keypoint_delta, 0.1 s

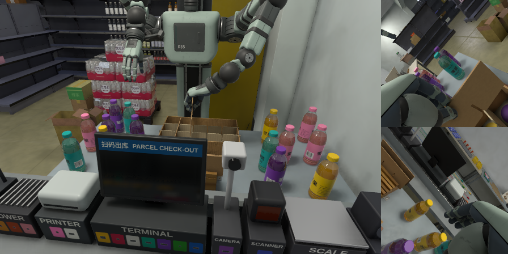R -186 215 753, 0 100 0, -12 0 -99, 81, tips 13 -10 103, 18 89 104, 3 90 105, -11 90 102. L 11 353 774, -18 98 10, 97 20 -16, 0, tips 13 -37 104, 17 -47 105, 2 -45 105, -10 -45 101. Base. Camera 468, 0 49 87, 100 0 0

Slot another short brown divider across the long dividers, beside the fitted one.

R500500500500500500500500500 L499501499504501502504502502t505463473i498526485m502511494r500502499
